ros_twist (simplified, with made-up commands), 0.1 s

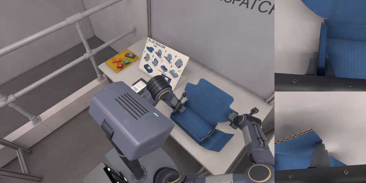R 586 -171 948, 41 25 -88, 8 -97 -24, 0. L 506 126 822, 49 -1 -87, -2 -100 0, 9. Base. Camera -48 -148 1831, 33 50 -80, 76 -65 -9

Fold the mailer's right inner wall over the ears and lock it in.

right_twist: {linear: {x: -0.110, y: 0.006, z: 0.027}, angular: {x: 0.00, y: 0.00, z: 0.00}}
right_gripper: {position: 0.003}
left_twist: {linear: {x: 0.000, y: 0.000, z: 0.000}, angular: {x: 0.00, y: 0.00, z: 0.00}}
left_gripper: {position: 0.007}
cmd_vel: {linear: {x: 0.000, y: 0.000}, angular: {z: 0.00}}
